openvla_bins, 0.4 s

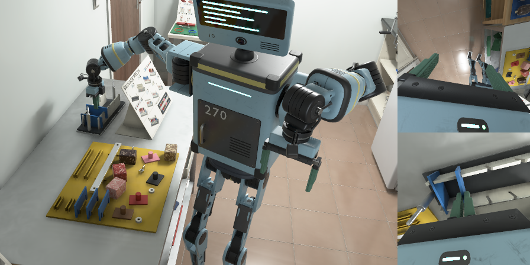R -513 -133 2054, -7 84 54, 21 -51 83, 5. L 218 111 1020, -7 84 54, -85 -33 40, 110. Base. Camera 1130, 7 -84 -54

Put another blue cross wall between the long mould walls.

128 141 136 128 128 128 0 128 128 128 128 128 128 255 128 128 128
